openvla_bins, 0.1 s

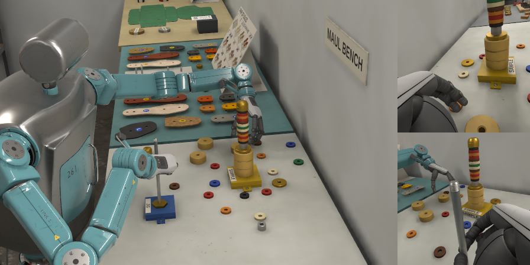R -113 110 1603, -22 36 91, 94 -17 30, 0, tips 18 35 106, 20 53 108, 7 45 63. L 148 14 1932, -33 94 8, -66 -29 69, 67, tips 15 -6 124, 21 -88 126, 4 -88 125. Base. Camera 902, -5 -90 -43

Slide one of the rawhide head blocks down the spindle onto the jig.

128 129 128 128 128 128 0 128 128 128 128 128 128 128 128 128 128 128 128 128 128 128 180 128 128 128 128 128 128 128 128 128 128 128 128
